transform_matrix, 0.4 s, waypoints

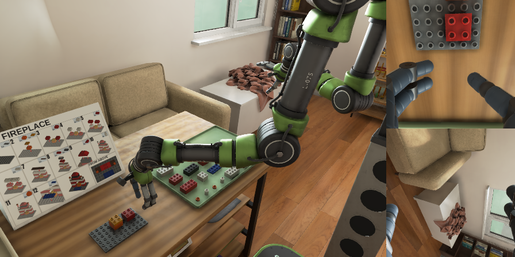R 538 -410 270, 83 -23 -50, 51 -4 86, 126, tips 0 -75 146, 12 74 147, -12 74 147. L 455 432 57, -3 1 -100, 99 -11 -3, 41, tips 0 29 145, 12 -29 146, -12 -29 146. Base. Camera -146 858 751, 58 -64 -50, -72 -69 4
right matrix: 0.218 0.506 0.835 0.538 0.973 -0.042 -0.228 -0.410 -0.081 0.862 -0.501 0.270; gripper: 0.126; thumb: 0.000 -0.075 0.146; index: 0.012 0.074 0.147; middle: -0.012 0.074 0.147
left matrix: 0.107 0.994 -0.032 0.455 0.994 -0.107 0.014 0.432 0.011 -0.033 -0.999 0.057; gripper: 0.041; thumb: 0.000 0.029 0.145; index: 0.012 -0.029 0.146; middle: -0.012 -0.029 0.146
base: 0.000 0.000 0.000

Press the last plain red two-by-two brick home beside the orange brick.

right matrix: 0.217 0.506 0.835 0.538 0.973 -0.043 -0.227 -0.410 -0.079 0.861 -0.502 0.270
left matrix: 0.599 0.801 -0.029 0.424 0.801 -0.598 0.015 0.269 -0.005 -0.032 -0.999 0.063; gripper: 0.043; thumb: 0.000 0.030 0.145
